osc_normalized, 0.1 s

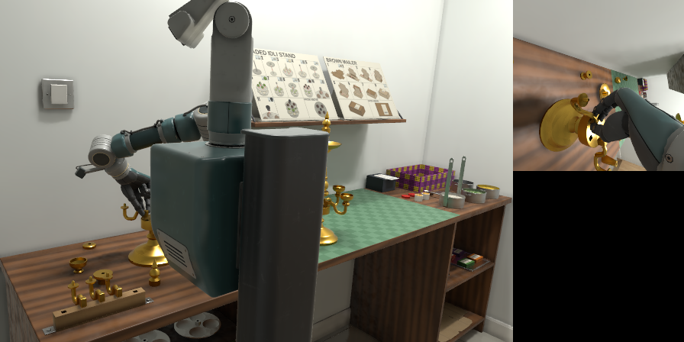R 608 -94 143, -38 -24 -89, 65 -75 -7, 6, tips 15 35 125, 24 55 125, 6 57 125, -10 43 56, -22 42 51. Base. Camera -524 414 534, 75 -63 -21, -63 -77 5

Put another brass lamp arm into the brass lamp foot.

[0.001, 0.000, 0.013, 0.000, 0.000, 0.000, 0.91, 0.000, -0.045, 0.013, 0.006, 0.026, 0.006, 0.001, 0.025, 0.007, 0.000, 0.000, 0.000, 0.000, 0.000, 0.000, 0.000, 0.000, 0.000]
